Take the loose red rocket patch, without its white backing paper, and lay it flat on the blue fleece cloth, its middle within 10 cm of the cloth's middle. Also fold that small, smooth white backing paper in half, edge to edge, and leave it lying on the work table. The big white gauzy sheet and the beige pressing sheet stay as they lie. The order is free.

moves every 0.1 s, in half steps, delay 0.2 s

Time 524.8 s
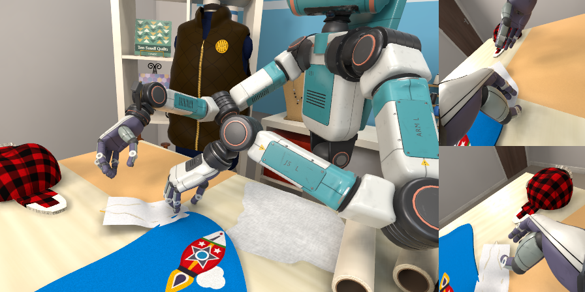C519 R447565384534559427408536487038t515521622i521574623m504573623r487574620l473575607e508546482 L487583381496597525599500514022t515471622i521434623m504434623r487433619l473431608e584556333

R493510483523516486500t501512497i500494499m500496499 Lr500500501
R494512485523516486500t500501500i500499500m500500499e480456463
R494514485523514488500t500505499i500497500m500498499e479448465
R495516487523516488500t499495501i500501500m500502500l500499500e484448461
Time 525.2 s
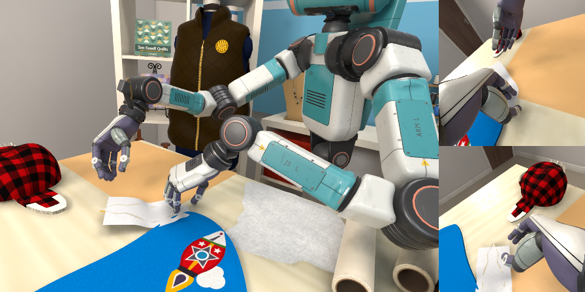C519 R445568380532568434411546505025t516529621i521569622m504569623r487571620l473572607e504537473 L487583381496597525599500514022t515471622i521434623m504434623r488433620l473431608e584556333

R499516487523516486500e490450454 Lr499499500
R500518489523516488500e496450448
R499518492521514489500i500501501e502456447
R502520495516510491500e506470456
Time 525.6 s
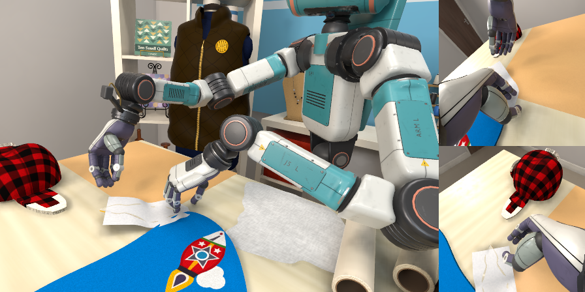C519 R445572378531576443418552523028t515527621i521569622m504570622r487571620l473571607e502526463 L487583381496597525599500514022t515471622i521434623m504434623r487433620l473431608e584556333

R505526496510508494500e508480467
R507528497511506495500e511484468
R506524498509504496500e510486472
R504512498e505494487
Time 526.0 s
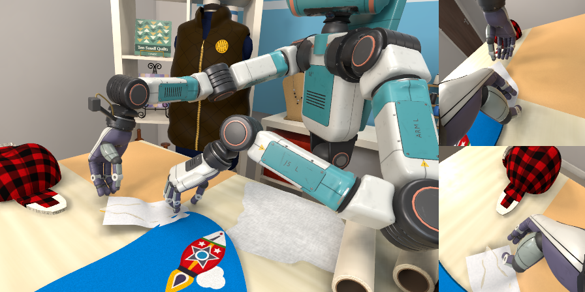C519 R445577377532580449423553536030t515526622i521570623m504570622r487571620l473571607e504521455 L487583381496597525599500514022t515471622i521434623m504434623r487433620l473431608e584556333

hold
hold
Lr501500500
R504502498500502500500
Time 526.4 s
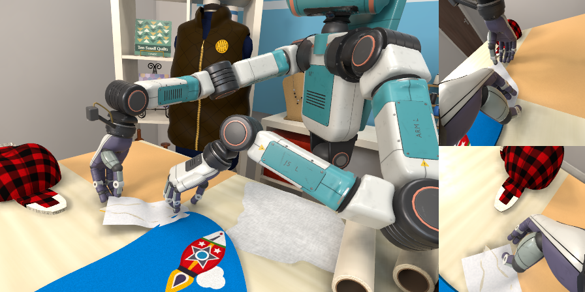C519 R446579377532581451424553538030t515526622i521570623m504570622r487571620l473571607e504520453 L487583381496597525599500514022t515471622i521434623m504434623r487433620l473431608e584556333

R513506495
R519506492
R519502492e496500510
R515502494e495496509 Lr499500500
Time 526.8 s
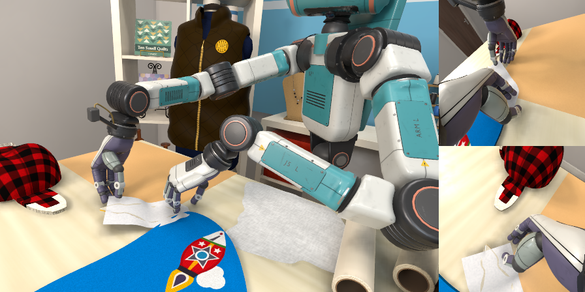C519 R447580376532581451425553539030t515526622i521570623m504570622r487571620l473571607e504521454 L487583381496597525599500514022t515471622i521434623m504434623r488433619l473431608e584556333

hold
hold
Rt500501500i500495499r500499500l500497500
Rt500504500i500491499m500496500r500495500l500493500
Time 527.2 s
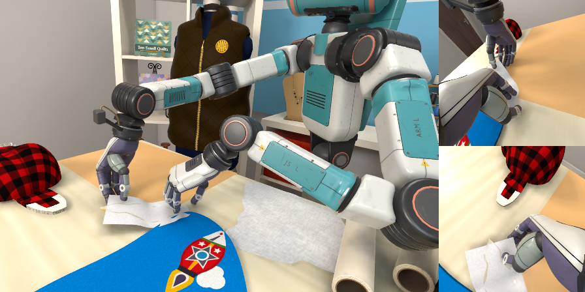C519 R450580375532581451425553539030t515526622i521570623m504570622r487570619l473571607e503521455 L487583381496597525599500514022t515471622i521434623m504434623r488433619l473431608e584556333

hold
Rt500504501i500496500r500495500l500494500
Rt500503500i500497499m500496500r500495500
Rt500504500i500497499m500496500r500495500l500497500
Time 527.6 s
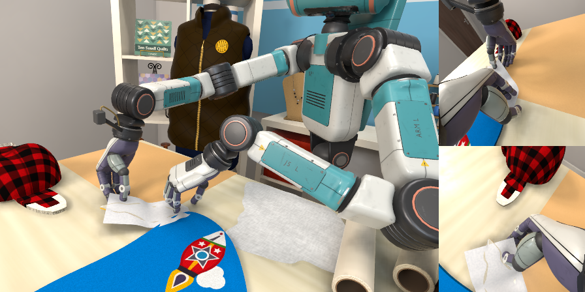C519 R450581375532581451425553539021t515529622i521562623m504567623r487565619l472565607e504521455 L487583381496597525599500514022t515471622i521434623m504434623r487433619l473431608e584556333

Rt500505500r500495500l500497500
Ri500501500m500496500r500495500
Rt500504500i500502501m500496500r500495500
Rt500504500m500496500r500495500l500498500
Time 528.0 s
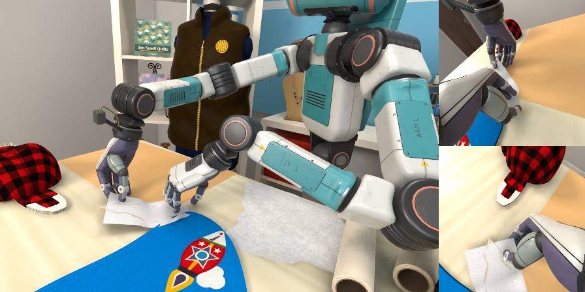C519 R450581375532581451425553539013t515533622i521559622m504563622r487559619l472561607e504521455 L487583381496597525599500514022t515471622i521434623m504434623r487433619l473431608e584556333

Rt500505500m500496500r500495500
Rt500505500i500498499m500496500r500495500
Rt500505500i500496499m500496500r500495500l500498500
Rt500505500i500498500m500496501r500495500
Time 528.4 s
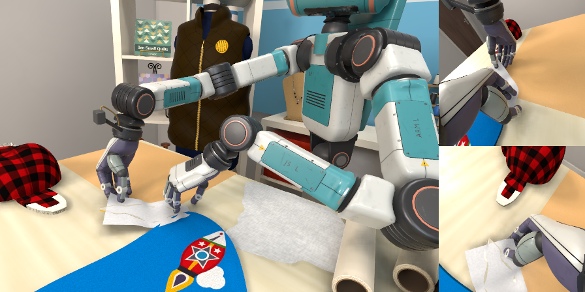C519 R450581375532581451425553539006t515538622i521561623m504558623r487553620l472559607e503521455 L487583381496597525599500514022t515471622i521434623m504434623r487433619l473431608e584556333

Rt500505500i500501500m500496500l500498500
Rt500505500i500501500m500495500l500498500
Rt500506500i500498500m500494500l500498500
Rm500494499l500497500
